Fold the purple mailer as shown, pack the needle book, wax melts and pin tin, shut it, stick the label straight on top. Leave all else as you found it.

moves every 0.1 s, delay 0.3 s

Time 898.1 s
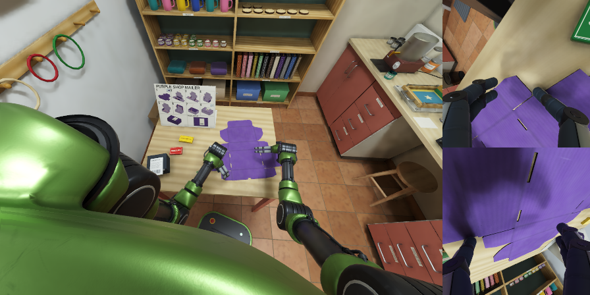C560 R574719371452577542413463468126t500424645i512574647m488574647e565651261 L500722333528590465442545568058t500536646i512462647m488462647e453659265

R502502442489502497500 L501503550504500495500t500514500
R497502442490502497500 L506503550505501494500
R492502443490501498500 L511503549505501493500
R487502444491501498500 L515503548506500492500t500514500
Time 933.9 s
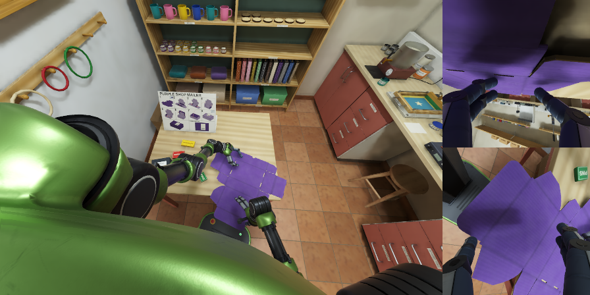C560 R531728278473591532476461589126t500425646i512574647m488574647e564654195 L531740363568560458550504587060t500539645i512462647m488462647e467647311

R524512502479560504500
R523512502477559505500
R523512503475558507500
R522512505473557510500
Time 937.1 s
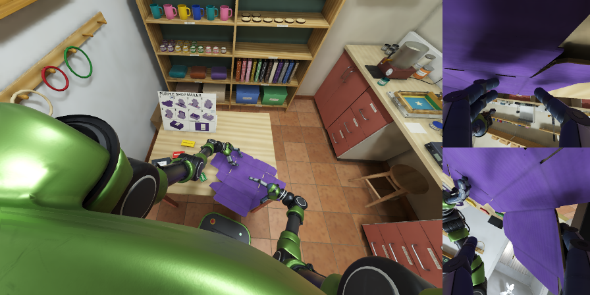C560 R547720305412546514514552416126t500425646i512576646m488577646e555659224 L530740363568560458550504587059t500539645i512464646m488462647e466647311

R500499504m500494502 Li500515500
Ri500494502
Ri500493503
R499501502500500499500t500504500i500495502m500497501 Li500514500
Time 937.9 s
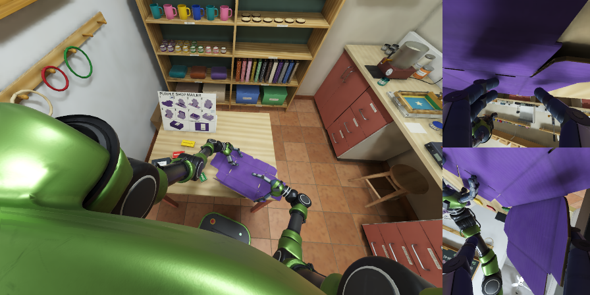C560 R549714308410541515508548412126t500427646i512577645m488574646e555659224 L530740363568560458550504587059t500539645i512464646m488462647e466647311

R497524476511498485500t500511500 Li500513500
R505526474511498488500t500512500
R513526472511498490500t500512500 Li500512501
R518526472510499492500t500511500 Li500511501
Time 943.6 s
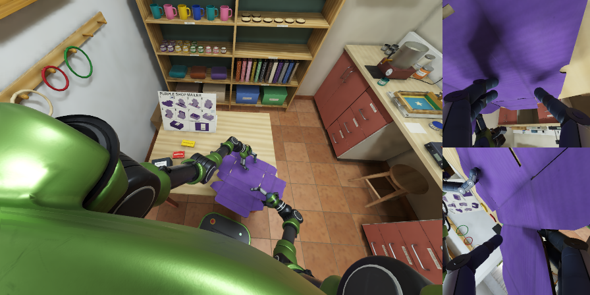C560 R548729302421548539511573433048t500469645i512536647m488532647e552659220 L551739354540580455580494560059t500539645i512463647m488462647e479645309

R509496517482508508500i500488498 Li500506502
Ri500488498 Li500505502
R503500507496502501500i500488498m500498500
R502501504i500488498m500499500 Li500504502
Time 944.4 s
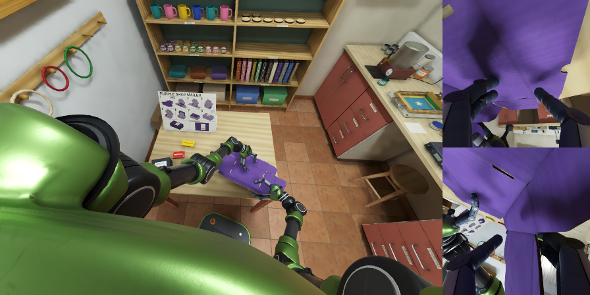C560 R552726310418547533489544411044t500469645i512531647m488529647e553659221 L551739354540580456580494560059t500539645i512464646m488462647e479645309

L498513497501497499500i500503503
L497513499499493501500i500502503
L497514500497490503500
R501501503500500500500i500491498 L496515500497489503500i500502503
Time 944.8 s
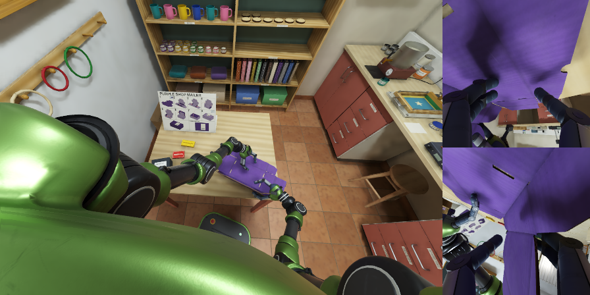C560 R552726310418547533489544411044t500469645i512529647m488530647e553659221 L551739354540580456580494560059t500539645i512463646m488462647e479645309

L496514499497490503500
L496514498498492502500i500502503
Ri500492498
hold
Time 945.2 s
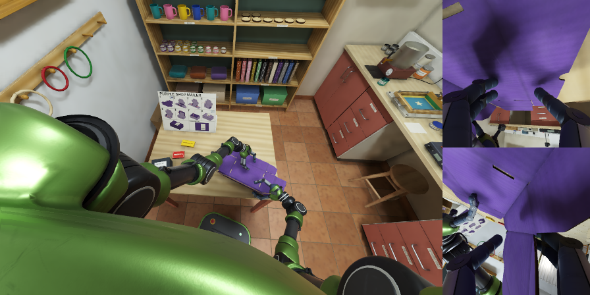C560 R552726310418546533489544411043t500469645i512529647m488530647e553659221 L551739355540580456572502570060t500539645i512462646m488462647e479645308

hold
Ri500493498
hold
hold
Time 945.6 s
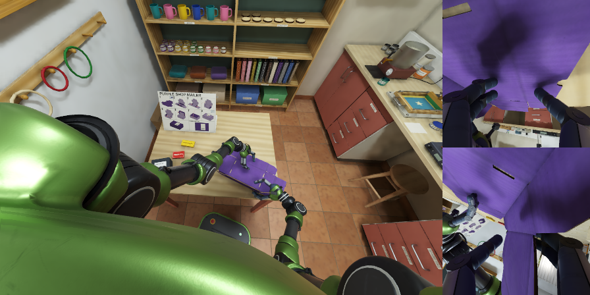C560 R552726310418546533489544411043t500469645i512529646m488530647e553659221 L551740356540580455568506573060t500539645i512461647m488462647e479645308

Ri500494499 L496513494502498499500
R502501503499500499500 L495514495501496500500
R508502509495501501500 L495515496500494501500
R514502515490503503500i500494499 L495516496499494501500
R518503520483507506500i500494499 L495516495500495500500
R518503522477511508500 Li500504502
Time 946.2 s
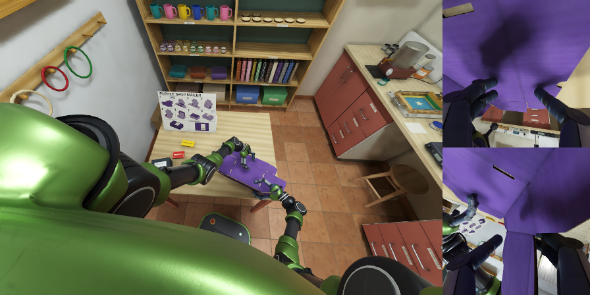C560 R552726310418547533489543410044t500469645i512529646m488530647e553659221 L551740356540580456566508575060t500539645i512461647m488462647e479645308

R518504523474515509500 Lt500502501
R518505524474517509500 L496516493501499500500t500503501
R518507525476520507500 Li500505501
R518509525479521504500
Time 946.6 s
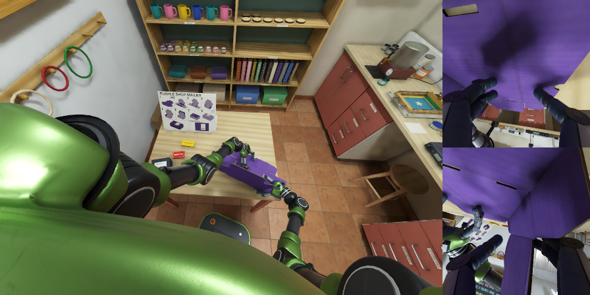C560 R557727315417546530479524405044t500469645i512531647m488530647e556659224 L551740357542580456563509577059t500537645i512461647m488462647e479645308

R518511524483520500500 Lt500504501
R516512521486518497500i500492498 Li500506501
R511510515491513496500 Lt500505501
Li500507501
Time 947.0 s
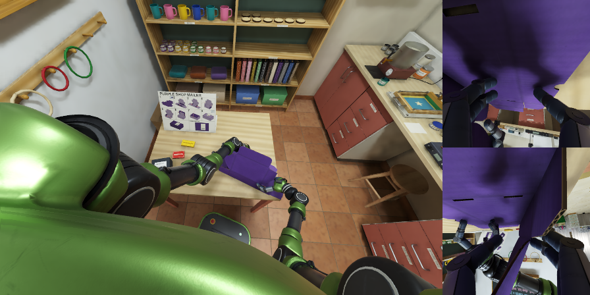C560 R562728323420548535458497409045t500469645i512531647m488530647e557659226 L551740357542580457563509577059t500537645i512460647m488462647e479645308

Ri500488497 Lt500506501
R503503503 Lt500507502i500508501
Ri500488497
Ri500488498 Lt500507502i500508501
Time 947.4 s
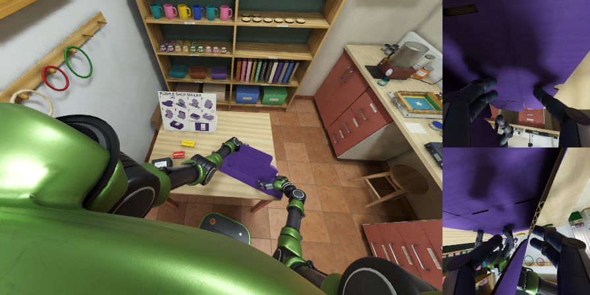C560 R565731327426553541446489416046t500469645i512533647m488530647e557659226 L551740357542580457563509578059t500537645i512460647m488462647e480645308

Ri500488498 Lt500508501i500509501
Ri500487498 L496516493
Lt500509501
Li500509501
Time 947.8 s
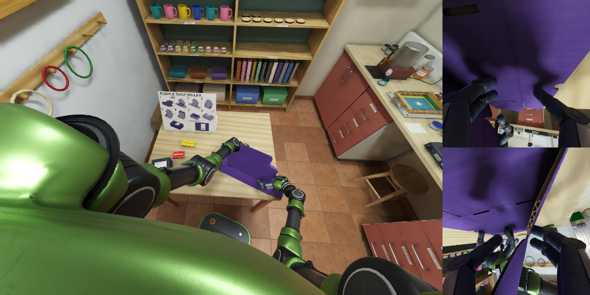C560 R565731327427554541446489417045t500469645i512532646m488530647e557659226 L551740357543580458562508578059t500537646i512460647m488462647e479646307

R503504504t500496500i500492498m500504500
R504507506i500493498
R502505504501497500500
R496498494505492502500i500493498 Lt500509500
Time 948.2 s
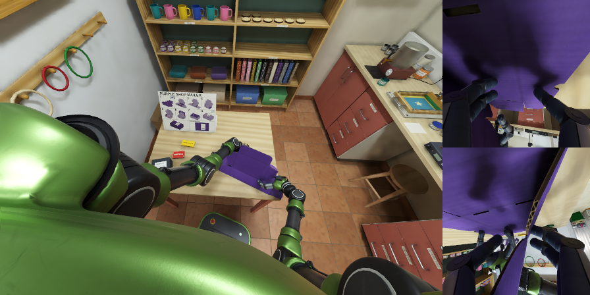C560 R565731327427554541446489417045t500469645i512531647m488530647e557659226 L551740357543580457562508578059t500538646i512461647m488462647e479646307

R490491484510486501500i500493499
R485488476516480499500
R483491471521477496500i500497500 Li500509501
R483497469524476493500i500499500 Lt500509501
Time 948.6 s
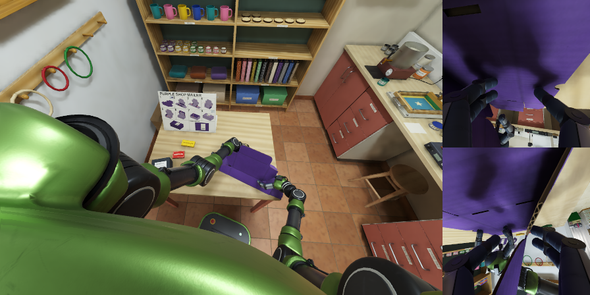C560 R565731326424552539449491414050t500465645i512530646m488533647e557659227 L551740357543580457562508578060t500538646i512462647m488462647e479646307

R487502471524477492500i500501500
R495505475520482492500i500502500
R507506477515487494500i500503500
R521505477509492496500i500504501 Lt500509501
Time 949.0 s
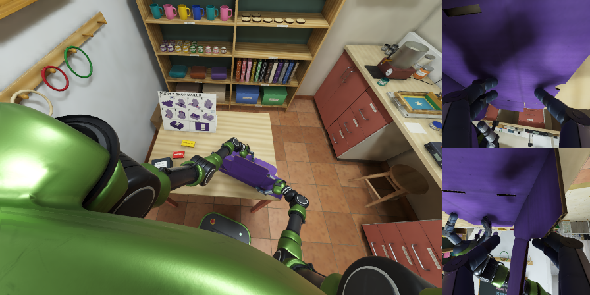C560 R559728316418548531472513405049t500465645i512528646m488534647e556659224 L551740357543580457562508578060t500539645i512462647m488462647e479646307

R533504475505496498500i500504501
R540504474503498498500
R542504474502499498500i500502500 Li500508501
R540503476
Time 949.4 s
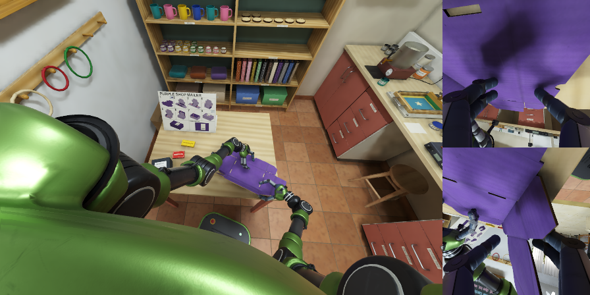C560 R563729307417549528487531406051t500465645i512532646m488534647e557659225 L551740357543580457562508578060t500539645i512462647m488462647e479646307

R533503481501499499500
R521502488
hold
Lt500510501
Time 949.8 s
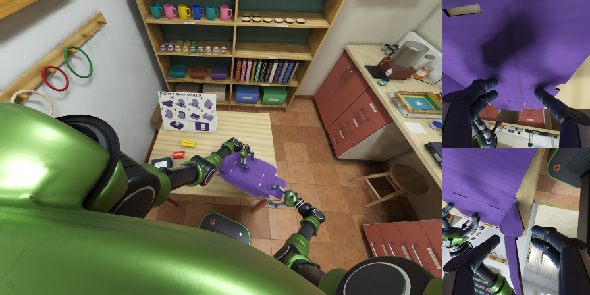C560 R574730299418550529487534407051t500465645i512534647m488534647e559659227 L551740357543580457562508578060t500539645i512462646m488462647e479646307

hold
hold
hold
hold
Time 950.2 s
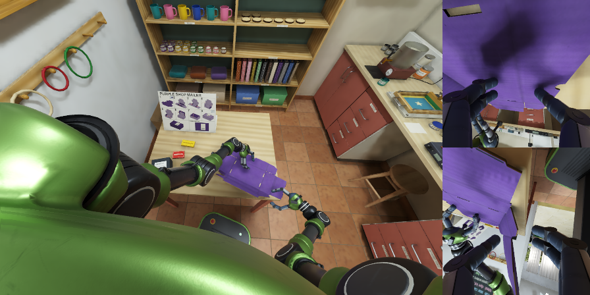C560 R578730297418550528488534407052t500465645i512534647m488534647e562659229 L551740357543580457562508578060t500539645i512462646m488462647e479646307

hold
R501502503
hold
Li500507501
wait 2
R490501507502498499500t500501500i500499500m500499500
R478502513505496499500t500508499i500494499m500494499
R466502518507494499500t500503500i500497500m500497500
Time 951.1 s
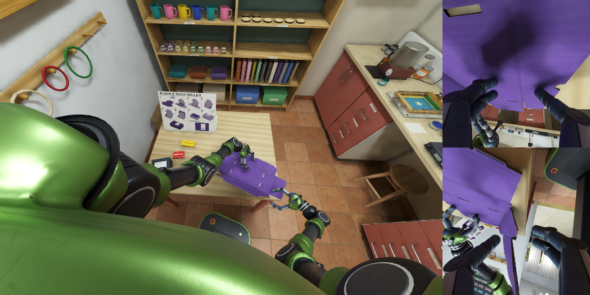C560 R578730297418550528488534407052t500465645i512534647m488534647e562659229 L551740357543580457562508578060t500539645i512462646m488462647e479646307

R461502520508494499500t500509499i500493499m500493499
R461501521507495499500t500518495i500486497m500486497
R464499520506496499500t500499501i500500501m500500501
R468498520i500504501m500504501 Lt500510502
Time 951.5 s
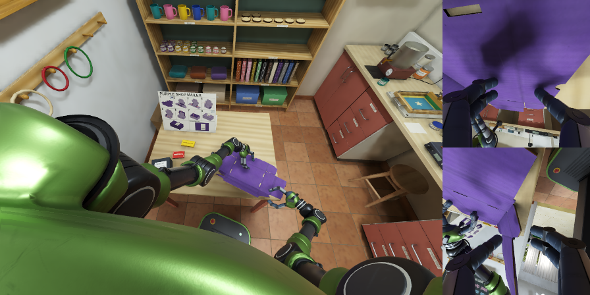C560 R573730300417549527492538408044t500470645i512530646m488530646e561659229 L551740357543580457562508578060t500539645i512462646m488462647e479646307

R471497518504498499500
R479494517506497499500
R487491515509496499500m500502500 Lt500511501
R495490513512494498500
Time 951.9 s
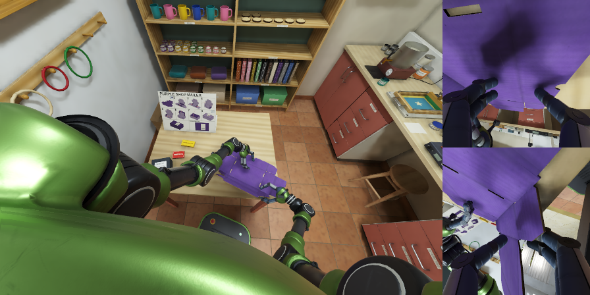C560 R561730306417549526498544410035t500474645i512526646m488526646e558659227 L551740357543580457562508578060t500539645i512462646m488462647e479646307

R499491511515492497500
R502492508517491496500
R502494507518490495500 Lt500511500
R503495507518490494500i500498500
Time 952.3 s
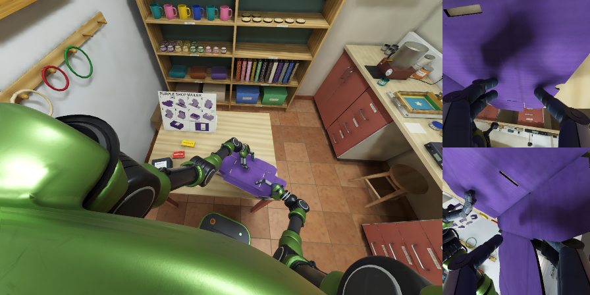C560 R555727310416548527502552415044t500469646i512531647m488530646e558659227 L551740357543580458562508578060t500539646i512462647m488462647e479646307

R503496508518491493500
R504497509517492492500i500497500
R504498509518493491500 Li500506501
R503500508518493491500
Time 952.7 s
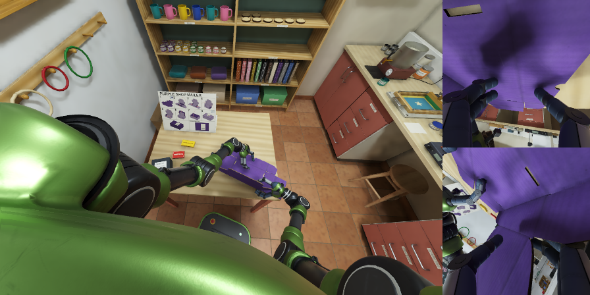C560 R555725312416547527514567427044t500469646i512532647m488530646e561659231 L551740357543580458562508578060t500539646i512462646m488462647e479646307

R502501506519494491500i500495499
R502501505518495491500
R502502504517496492500i500494499
R502502504513497494500i500493499
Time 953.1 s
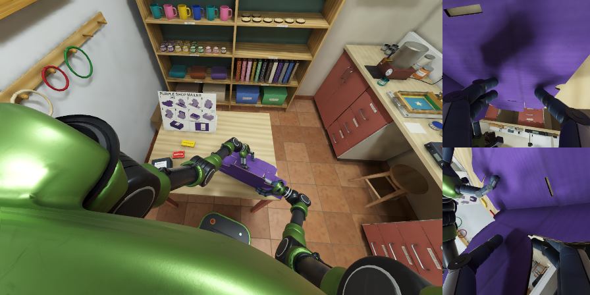C560 R556724313418549530526578443045t500469646i512533647m488530646e563658234 L551740357543580457562508578060t500539646i512462646m488462647e479646307

hold
Ri500492498 Li500505501
Rt500500499
hold
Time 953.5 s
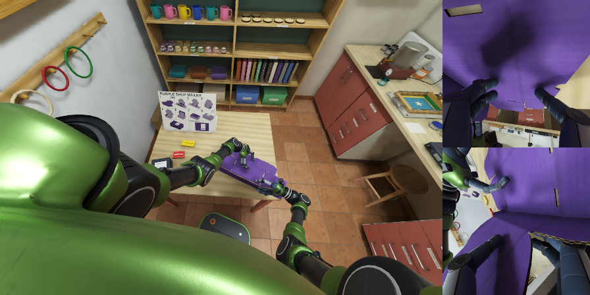C560 R556724314421550535536584459045t500469646i512533647m488530646e564658235 L551740357543580458562508578060t500539646i512463646m488462647e479646307

Ri500492499
R502500505i500492499
R502501506506498496500t500503500i500496500m500498500
R502502506510496493500t500507499i500494499m500495499
R501502506504498496500t500510498i500491499m500492499
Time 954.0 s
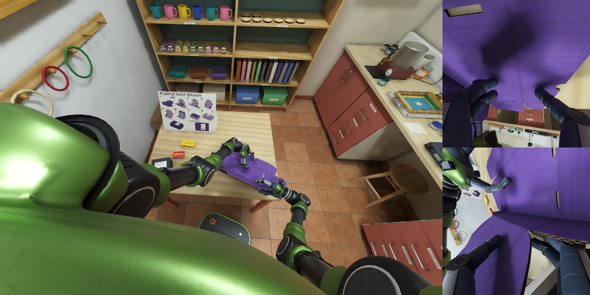C560 R556724314421550536537585462045t500468645i512532647m488530646e564658235 L551740357543580458562508578060t500539646i512462646m488462647e479646307

R501500505494501502500t500508498i500492498m500494499 Lt500510500i500504501
R501499504485504508500t500506499i500492499m500497500
R501500503479506511500t500503500i500495499 Li500504502
R499501500476507513500t500501501i500497500
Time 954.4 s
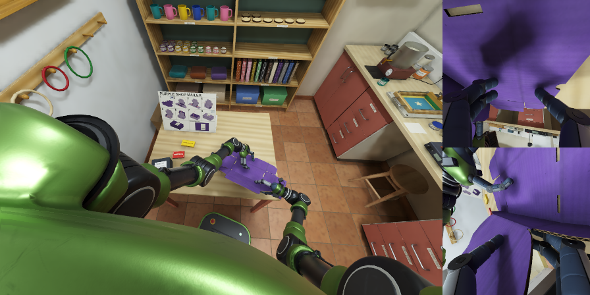C560 R556724314423552537541585467038t500473645i512531647m488525646e564658235 L551740357543580458562508578060t500539646i512463646m488462647e479646307

R498502497475507514500
R497504494474509513500m500501500
R498506494474511512500t500496500i500502500m500505500
R498508494474513510500t500494501i500503501m500506501 Li500504502
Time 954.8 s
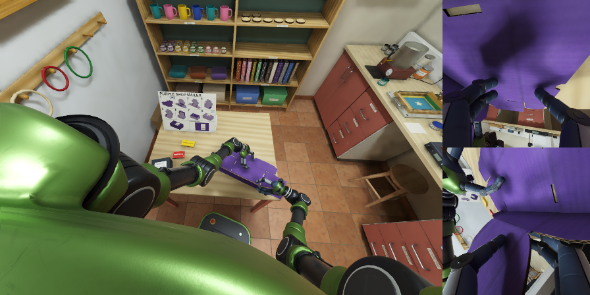C560 R556724314419550531528579446032t500475645i512527646m488523646e564658234 L551740357543580457562508578060t500539645i512462646m488462647e479646307

R499508495476513509500t500494501i500505501m500506501 Lt500510501
R505507494481511506500
R512506492486509504500t500498500
R523506487489507503500i500500499
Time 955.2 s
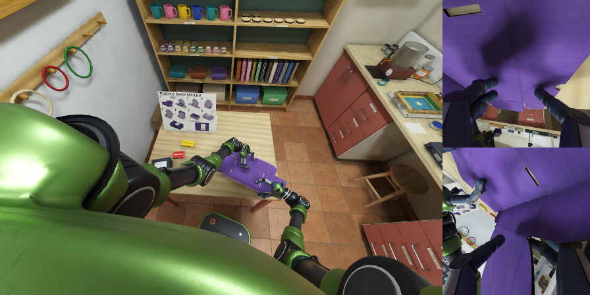C560 R555725311416547527511563423039t500472645i512528646m488527646e561659231 L551740357543580457562508578060t500539645i512462646m488462647e479646307

R533506482490506502500i500499500
R542506478490506501500i500499500 Lt500511502
R545506476490506501500
R543506477491505501500
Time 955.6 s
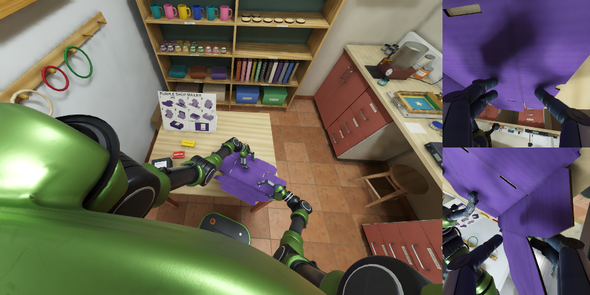C560 R561727307416547528499549413044t500469646i512530646m488530647e558659227 L551740357543580457562508578060t500539645i512462646m488462647e479646307

R537506481492504500500 Lt500511501
R525504488
hold
R505502499
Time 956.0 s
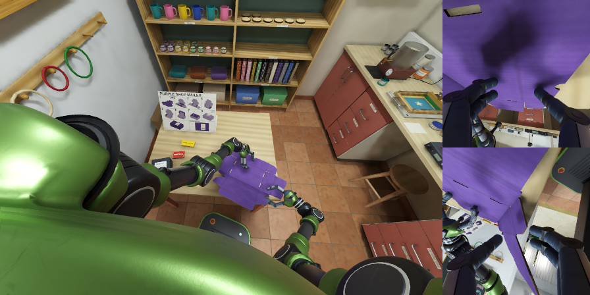C560 R573729300417549529493541409044t500469646i512530647m488530647e560659228 L551740357543580458562508578060t500539646i512462647m488462647e479646307

hold
hold
R501501502 Lt500512500
R501501503501499499500t500496500i500504500m500504500 L497514494
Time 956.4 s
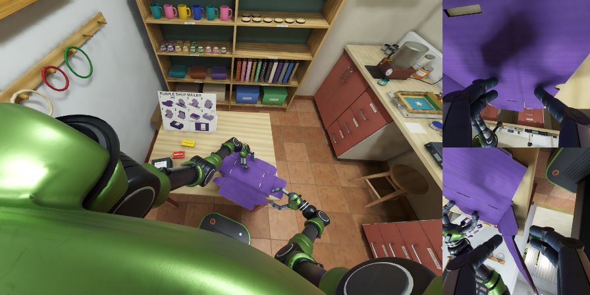C560 R577729297418550528492538408044t500469646i512530647m488530647e562659229 L551740357543580458562508578060t500539646i512462647m488462647e479646307

R501500505507495493500t500492500i500508500m500508500 L497506494
R500500508515490484500 L497497494
R500499512524483474500 L497490494i500502501
R499499514530479468500 L497486495500501500500t500507500i500499501
R498498510525482474500 L497486496t500497500i500497500
R498498504515489484500 L497490497501501499500t500491500i500497499
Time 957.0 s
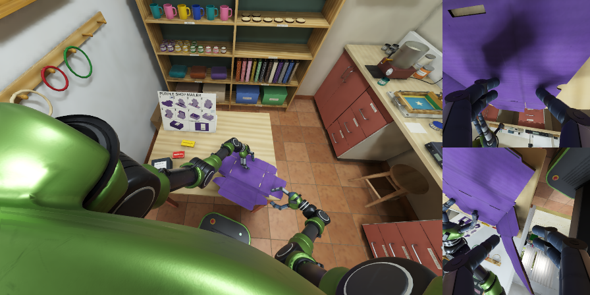C560 R577729297422556528502547412057t500462646i512536647m488536647e561659227 L549739355542580457562509578064t500545646i512466647m488462647e476649302

Lt500491500i500497499
Lt500493500i500498499
hold
hold
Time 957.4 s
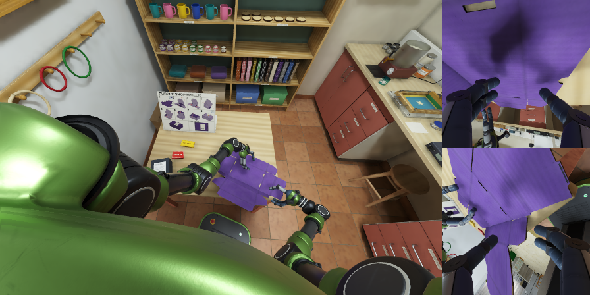C560 R577729300433568530530562427059t500461646i512538647m488537647e560659226 L549736353542580457563509577066t500546646i512464648m488462647e474650298

hold
hold
R498500498
R498499497
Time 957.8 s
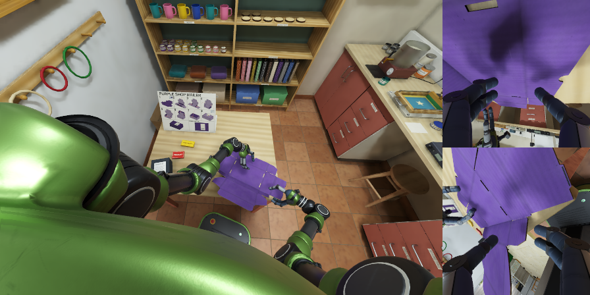C560 R577729300434569530532562429059t500461646i512538647m488538647e560659226 L549736353542580457563508577060t500539646i512462647m488462647e474650298

R498499496
hold
hold
hold
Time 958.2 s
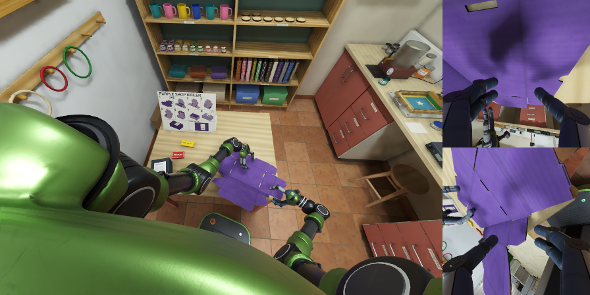C560 R577729300434569530532562429059t500461646i512538647m488538647e559659226 L549736353542580457563508577060t500539646i512462647m488462647e474650298

R499500506512490487500 L492495493503505498500t500495500i500505500m500505500
R500500512525480473500 L484489485507510495500t500488500i500512500m500512500
R501500518534472463500 L472482473514517491500t500488500i500512500m500512500
R501500520536467459500 L463476465521523488500t500496499i500503500m500502500
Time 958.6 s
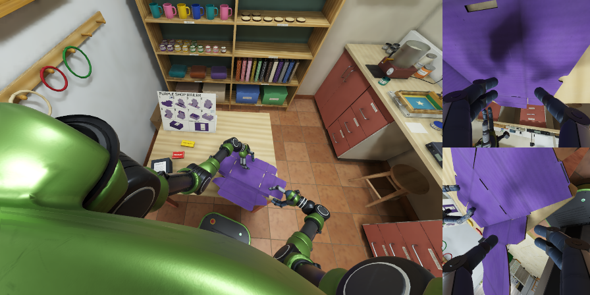C560 R577729299434569530532562429059t500461646i512538647m488538647e559659226 L549736353542580457563508577060t500539646i512462647m488462647e474650298

R502501521536464459500 L456472458526527486500t500487496i500510498m500510498
R503501522535462459500 L452470456529528486500t500495499i500503499m500503499
R505501522534459461500 L451470455530527487500t500486496i500511497m500512497
R506501523532457461500 L453471456530524488500t500503502i500500501m500500501
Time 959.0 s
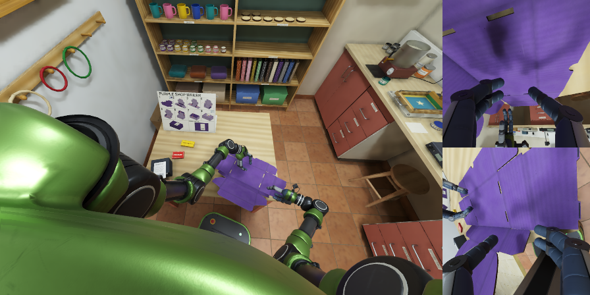C560 R578730305453579539574559468059t500461646i512538647m488538647e559659226 L540730345542583463577490563040t500529646i512472647m488471647e462657281

R506500523530454463500 L460475461526520491500
R505499523528452464500 L468481468520515493500
R504498523527450466500 L480488479512509496500
R503498522525448467500 L489494489506505498500t500501500
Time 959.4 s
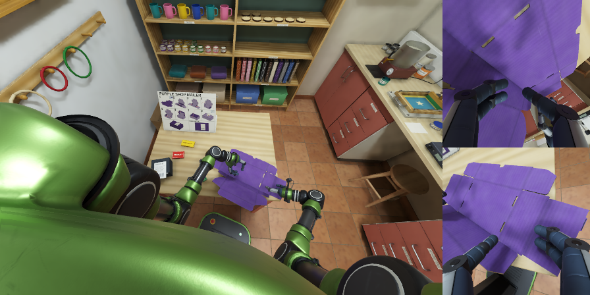C560 R580731312467580550594528517059t500461646i512538647m488538647e560658228 L527722334544587477587465535022t500518643i512479645m488480645e453659264

R503497522523446469500
R502496522521445471500
R501495522519443473500
R500494521517442474500
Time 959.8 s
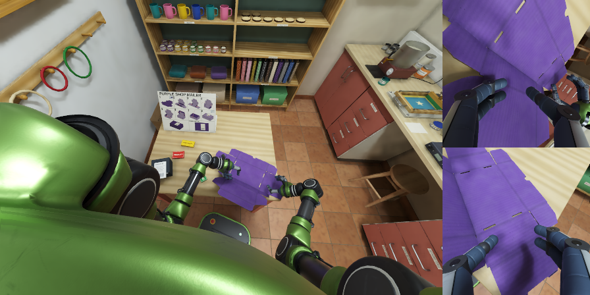C560 R582730320468575558573480566059t500461646i512538647m488538647e563658234 L519717326547587487588455517031t500525646i512476647m488476647e449658252

R499493521516440476500
R498492520514439477500
R498492519513438479500
R497492519512438481500
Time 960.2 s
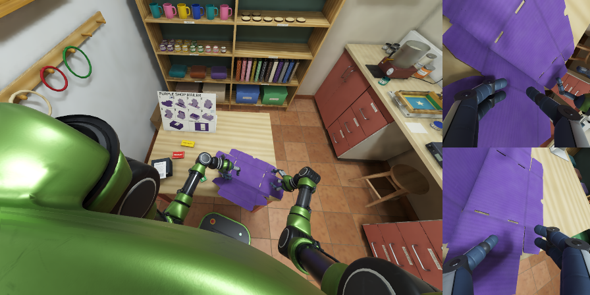C560 R582729327457574551512448585059t500461646i512538647m488538647e566656241 L518717326547587487588455516032t500525646i512476647m488476647e448658251

R497493519511437483500
R496492518510436484500
R496493517509436485500
R496493516508436486500
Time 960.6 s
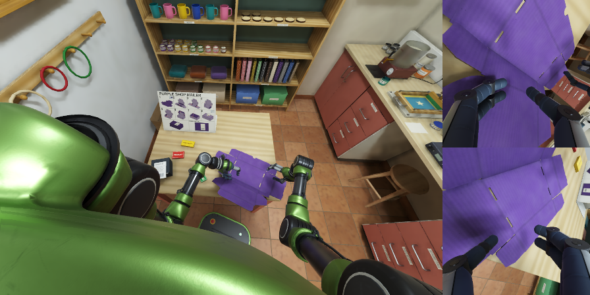C560 R581727333447579530446441561060t500461646i512538647m488538647e567654250 L518717326547587486588455516032t500525646i512476647m488476647e448658251

R497494515507436487500
R497494514505437488500
R498495512504445490500
R498496509502456492500
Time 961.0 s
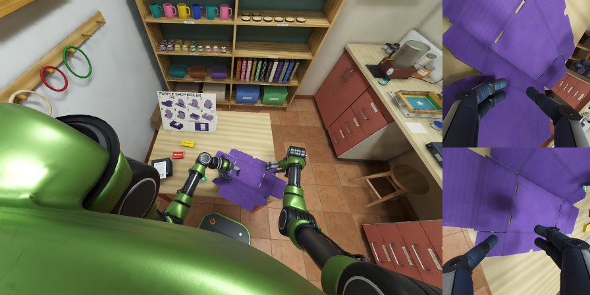C560 R580725338450586501414450502060t500461646i512538647m488538647e567652257 L518717326547587486588455516032t500525646i512476647m488476647e448658251

R499497505502472495500
R499498502501485498500
R500499500
hold
